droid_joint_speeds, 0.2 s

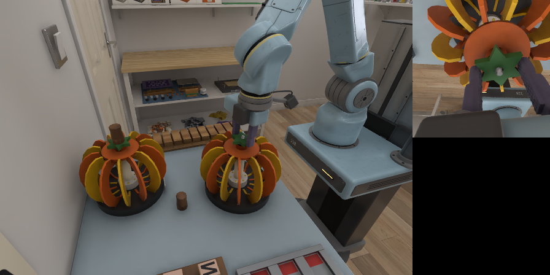R joints 6 25 33 109 -33 59 4, 492 149 1022, 1 0 -100, 26 -96 0, 42. Torso joints 524. Camera 705 519 1311, -24 -79 -56, -96 28 1

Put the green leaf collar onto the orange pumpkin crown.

[-0.02, 0.03, -0.02, 0.03, -0.01, -0.07, 0.05, 0.56, 0.000]
